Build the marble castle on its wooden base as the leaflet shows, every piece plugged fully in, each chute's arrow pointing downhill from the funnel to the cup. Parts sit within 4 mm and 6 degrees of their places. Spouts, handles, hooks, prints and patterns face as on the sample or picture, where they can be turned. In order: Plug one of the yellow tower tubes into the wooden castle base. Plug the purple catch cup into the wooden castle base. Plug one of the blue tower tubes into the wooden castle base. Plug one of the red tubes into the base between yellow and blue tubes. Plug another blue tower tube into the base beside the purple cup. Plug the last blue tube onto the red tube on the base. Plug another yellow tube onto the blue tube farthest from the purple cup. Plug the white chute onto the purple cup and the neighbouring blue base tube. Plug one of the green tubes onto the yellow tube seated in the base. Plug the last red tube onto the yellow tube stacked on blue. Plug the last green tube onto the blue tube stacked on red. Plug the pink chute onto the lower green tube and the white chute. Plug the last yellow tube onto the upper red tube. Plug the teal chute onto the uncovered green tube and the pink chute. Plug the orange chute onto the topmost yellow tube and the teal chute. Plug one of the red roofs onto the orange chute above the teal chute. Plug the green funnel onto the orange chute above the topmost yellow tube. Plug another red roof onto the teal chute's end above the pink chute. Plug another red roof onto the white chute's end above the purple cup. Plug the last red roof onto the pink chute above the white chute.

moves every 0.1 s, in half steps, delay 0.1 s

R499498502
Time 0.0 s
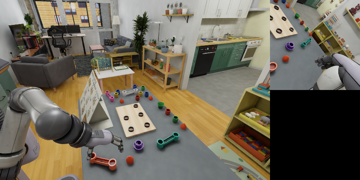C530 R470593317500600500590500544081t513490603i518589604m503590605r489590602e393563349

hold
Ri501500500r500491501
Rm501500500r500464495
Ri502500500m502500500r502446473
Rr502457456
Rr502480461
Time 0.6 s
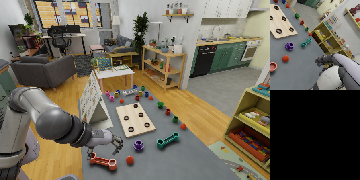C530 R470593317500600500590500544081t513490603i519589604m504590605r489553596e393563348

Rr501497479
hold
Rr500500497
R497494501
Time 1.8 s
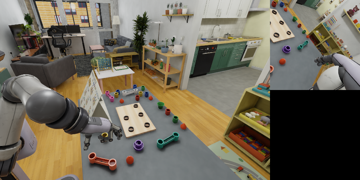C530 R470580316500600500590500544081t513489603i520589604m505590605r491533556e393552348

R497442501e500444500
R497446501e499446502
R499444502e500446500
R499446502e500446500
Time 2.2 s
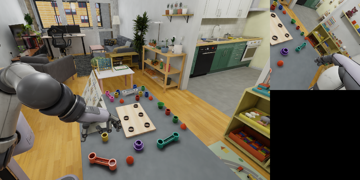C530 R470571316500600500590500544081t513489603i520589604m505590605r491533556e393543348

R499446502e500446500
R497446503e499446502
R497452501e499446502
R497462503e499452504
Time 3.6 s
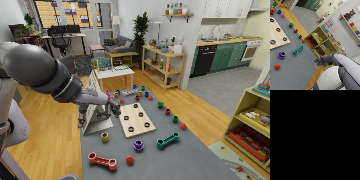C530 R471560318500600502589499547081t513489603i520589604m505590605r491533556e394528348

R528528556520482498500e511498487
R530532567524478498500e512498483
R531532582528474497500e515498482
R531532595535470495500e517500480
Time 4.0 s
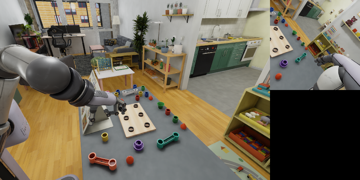C530 R475564326500599511584494554081t513489603i520589604m505590605r491533556e395528347

R529532607540468494500e520500477
R527528621546468494500e521500475
R521520632551468494500e522500473
R514510642558468492500e523502470
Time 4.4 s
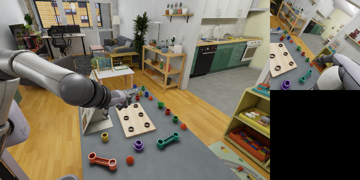C530 R480569343498595532573480565081t513489603i520589604m505590605r491533556e399528343

R505496647564468492500e523502468
R497480653570468492500e526504467
R486460654576470494500e526504467
R479440651582474496500e525504464
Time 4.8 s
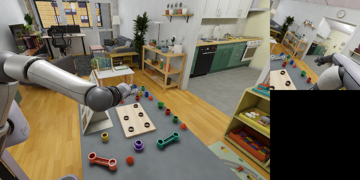C530 R481570367492579561560455566081t513489603i520589604m505590605r491533556e402528339

R469418643587478498500e524504461
R460394632590480501500e522506461
R453372615594484504500e520506458
R455358588596488515500e520508452
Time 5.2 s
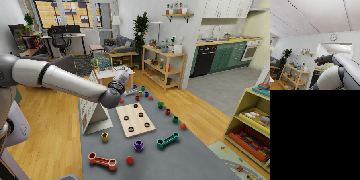C530 R476557392482543588551428546081t513489603i520589604m505590605r491533556e406529333

R474368546595496543500e525510432
R506418496581498586500e531518403
R531488458563492627500e533528376
R538548443546480651500e532542361
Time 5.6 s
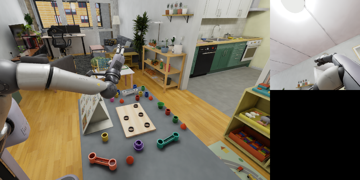C530 R471535403476489596566426508081t513489603i520589604m505590605r491533556e411531323

R529582457531476652500e528552366
R515590488510478632500e523556387
R502588520488482606500e519552418
R487580538467482580500e517546442
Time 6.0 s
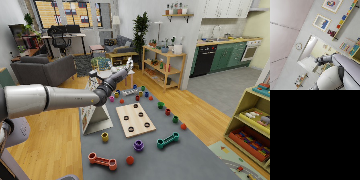C530 R478544395491455589600498509081t513489603i520589604m505590605r491533556e416538302

R471572543456476563500e514540458
R451560538452468549500e510534463
R432544532450458536500
R421520522447452514500e502520475
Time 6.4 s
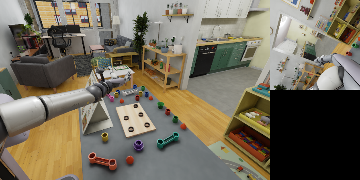C530 R475557401496472596590540516081t513489603i520589604m505590605r491533556e419545293

R418496511442446483500e496508482
R423474497437442449500e486492491
R434460484436440426500e482480498
R446454473439440412500e478472503
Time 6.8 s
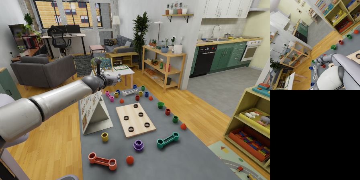C530 R462559403469503595586545526081t513489603i520589604m505590605r491533556e418547290

R455454464443442411500e475468506
R462454458447444413500e474468508
R467456453449446420500e474470508
R471458448453448425500e474472508
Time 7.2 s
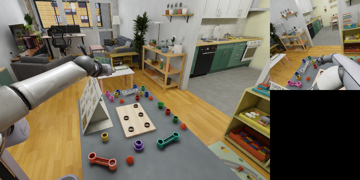C530 R454553397455551573588512546081t513489603i520589604m505590605r491533556e414542291

R472460446455450432500e475474506
R474462447459452440500e475476506
R475462449463456447500e477478505
R479464451465460452500e479480506
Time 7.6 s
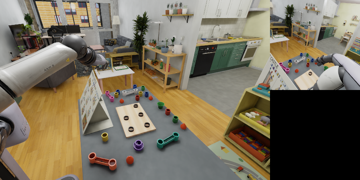C530 R449547386467585541569492572081t513489603i520589604m505590605r491533556e409537292

R479466455469464460500e482484504
R480472459474466466500e484486505
R482474465478472471500
R487478470482476477500
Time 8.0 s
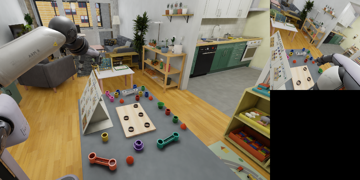C530 R447543378481595523553491584081t513489603i520589604m505590605r491533556e407535292

R489482475485482482500
R491488482489486488500
R494492492492492493500
hold
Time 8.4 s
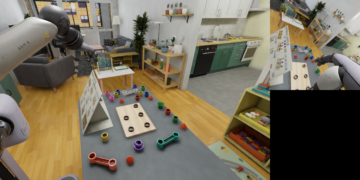C530 R446540373490599512541493591081t513489603i520589604m505590605r491533556e405534292

R497498501
hold
hold
hold
hold
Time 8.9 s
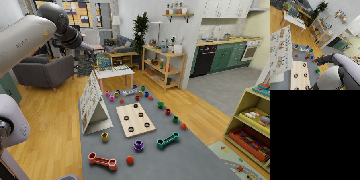C530 R445539373491599511540494591081t513489603i520589604m505590605r491533556e405533293

hold
R497498503
R496498505
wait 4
R499500502
R506510502498502499500
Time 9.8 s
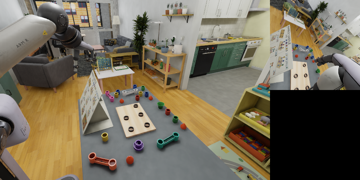C530 R445539373491599511540494591081t513489603i520589604m505590605r491533556e405533293

R521536501495508503500
R545578498488514504500e527520494
R565626494482522509500e543536491
R582672489476526509500e559554488
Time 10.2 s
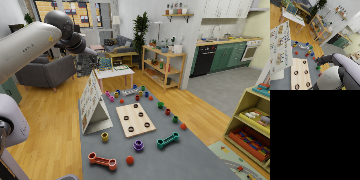C530 R449546373490599507544498590081t513489603i520589604m505590605r491533556e406534293

R582712483472530509500e564568486
R571744477468528506500e568582481
R551760475472524501500e565594476
R525754483479514495500e560604472
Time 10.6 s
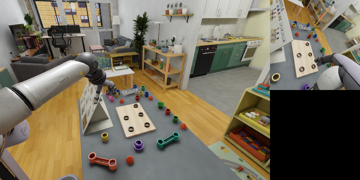C530 R462581369485599493558514580081t513489603i520589604m505590605r491533556e416544291

R500724500492502487500e548608470
R480682521507492479500e537608470
R467638535519484475500e524606466
R458602543528482474500e513596467
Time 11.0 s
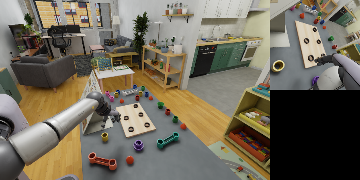C530 R464618369492599490560513579081t513489603i520589604m505590605r491533556e425561287

R452576541532480475500e503584467
R448554535532482479500e493574464
R448538529529482482500e489562469
R454522523525486487500e488550473
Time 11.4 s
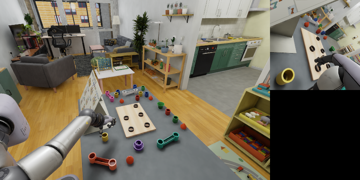C530 R455631377506599509551489585081t513489603i520589604m505590605r491533556e426578280

R465512518518488489500e490534480
R475506511513492494500
hold
hold
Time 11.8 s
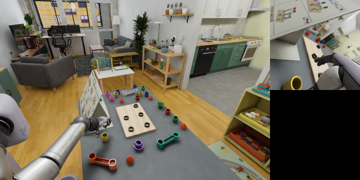C530 R451633379509598518546480587081t513489603i520589604m505590605r491533556e425582278

hold
hold
R500520500t500505501i500492501m500495500
R502540501
R502554501m500495500
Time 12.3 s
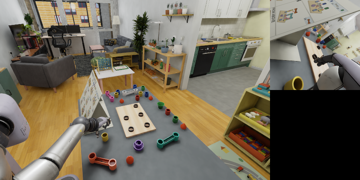C530 R451634379509598519545479587081t513492604i520584605m505587605r491533556e425583277

R499554502t500506500i500495500m500495500
R499552502t500506500i500495500m500495500
R497552501t500506500i500495500m500495500
R498546499t500506500i500495500m500495500
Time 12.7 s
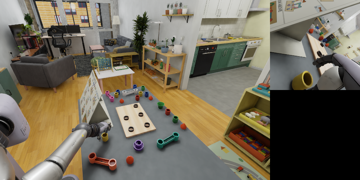C530 R451643379509598518545479587067t513499604i520577605m505581605r491533556e426586279

R498536499t500506500i500495500m500495500
R497522501t500506500i500495500m500495500
R499510502t500505500i500495500m500495500
R499502502t500505500i500495500m500495500
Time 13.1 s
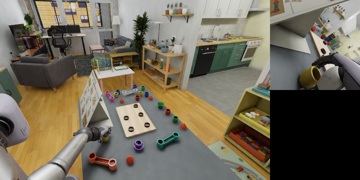C530 R451649379509598518545479587055t513506604i520571605m505575605r491533556e427588280

Rt500505500i500495500m500495500
Rt500505500i500495500m500495500
Rt500505500i500495500m500495500
Rt500504500i500495500m500495500
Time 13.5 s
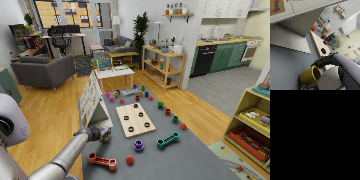C530 R451649379509598518545479587043t513511604i520565605m505569605r491533556e427588280

Rt500504500i500495500m500495500
Rt500504500i500495500m500495500
Rt500504500i500495500m500495500
Rt500499500i500499500m500495500
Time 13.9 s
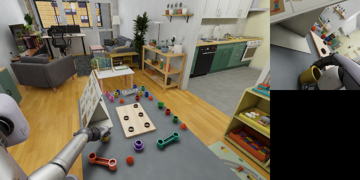C530 R451649379509598518545479587033t513515604i520560606m505563605r491533556e427588280

Rm500495500
Rm500497500
Rt501511499i500494499m500497499r500500499
Rt501521495i499490497m500494497r500500497
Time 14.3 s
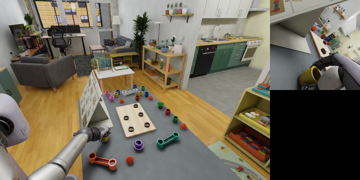C530 R451649379509598518545479587032t513514604i520559605m505559606r491533556e427588280

Rt501517497i499492498m500495498
Rt501517496i499491498m500494498
Rt502517496i499490498m500493498r500500498
R507488504500502500500t502520495i499488497m500491497r500500498
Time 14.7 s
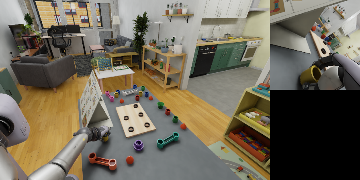C530 R451649379509598518545479587028t512517604i520558605m505558605r492533553e427588280

R520468509500506500500i498488497r500500498
R548454520500514500500t502521495r500500498
R581452534500524500500r500500498
R610458543500532500500t503522494i498488497r500501498
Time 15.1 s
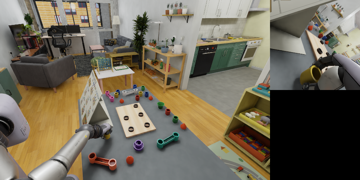C530 R457644381510598518551479584028t512517604i520557605m505558605r492533550e429586283

R625468548500536500500m500491497r500501498
R631472550501538498500t503524493i498487496e540492583
R630476552501538498500t503526492i498485495m500489496r500501499e538498593
R630478552501538498500r500501499e533502596
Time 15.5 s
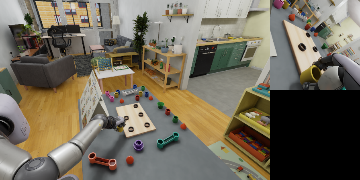C530 R478639390514598515567479572027t512518604i520557605m505558605r491535548e435584296

R630478552500538500500r500501499e529498607
R631480550498538499500t504526492r500501499e524504616
R633484551499538497500
R621492547499536497500
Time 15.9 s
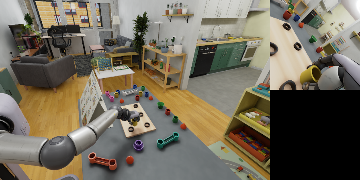C530 R497636397516598512579480558027t512517605i520557605m505557605r491536547e439584309

R602502541501530498500
R573506529501522498500
R541506516
hold
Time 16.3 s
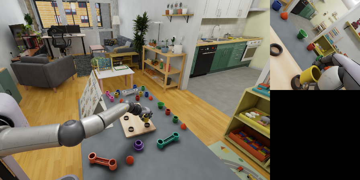C530 R514636404518598509587480544027t513517605i520557605m505557605r491536547e438587332

hold
hold
hold
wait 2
R496496499
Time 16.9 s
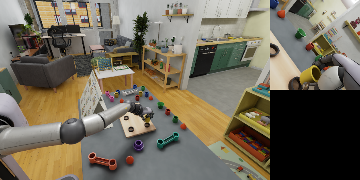C530 R515637404519598509588479544027t513517605i520557605m505557605r491536547e438587333

hold
hold
Rm499491497
hold
hold
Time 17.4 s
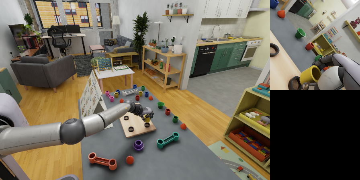C530 R515637404519598509588479544027t513517605i520557605m505557605r491536547e438587332

R498504499500500506500
R498510499501500511500
R498512499500500513500
R497514501
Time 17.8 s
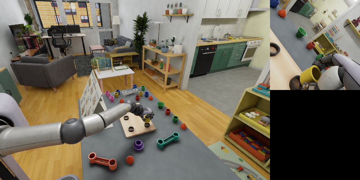C530 R515638404515598509588482544027t513518604i520557605m504557605r491536547e438587333

R498518499500500506500
R497522501
R497522501
R497520501
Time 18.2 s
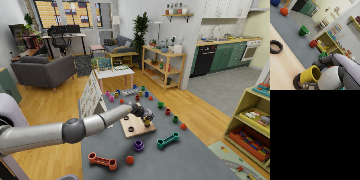C530 R515641404511599509589486544027t513518604i520557605m504557605r491536547e438589335

R498518499
R498514499
hold
hold
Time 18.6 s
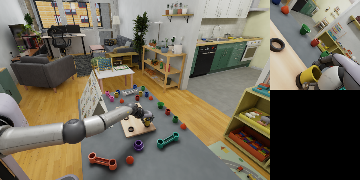C530 R515643404512599510589485543027t513518604i520557605m504557605r491536547e437591336

hold
hold
hold
R497510501
R497516501
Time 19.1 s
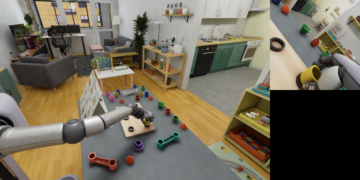C530 R515644404511599510589485543027t513518604i520558605m504557605r491536547e437591336

R497522501
R497524501
hold
hold
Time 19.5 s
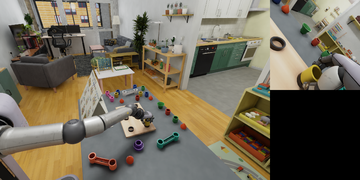C530 R515645404512599510589485543026t513518604i521558605m504557605r491536547e437592336

Ri497483495m501491497
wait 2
R497508501t501513497i499491498m500495499
R497502501t499500500i501500500m499500500
R497500501t500498500i500501500m499501500
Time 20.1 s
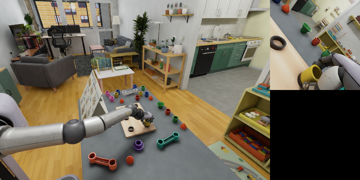C530 R515645404512599510589485543028t513518604i521559606m504558605r491536547e437592336

R497498501t500497500i500502500m500502500
R497492501t500497500i500503500m500504500
R497482501t500493500i500508500m501508500r500499502e500498494
R497460497t500491500i499511500m501511500r500498505e504486487
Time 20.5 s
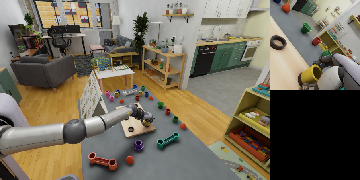C530 R515645404511599509589486544034t512515604i521562606m504561605r491536547e437592336

R492440487498498499500m501509500r500498506e507472466
R480434453497494503500t500496500r500499505e509460423
R464444418494486506500r500500504e510460387
R453468389492482510500e504470364
